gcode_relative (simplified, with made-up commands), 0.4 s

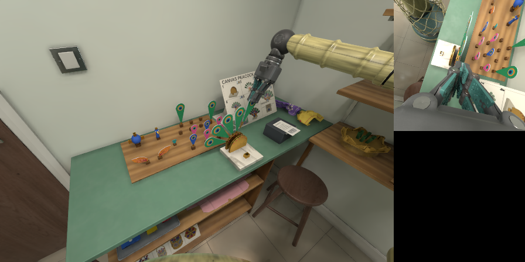R 774 -255 265, -21 34 -92, 86 51 -1, 2. Base. Head 0 39. Camera 136 -2 596, 78 0 -63, 0 -100 0

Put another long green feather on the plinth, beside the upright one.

G91 G1 X-5.6 Y-1.9 Z-10.5 A0.8 B0.5 C0.0 S0.0
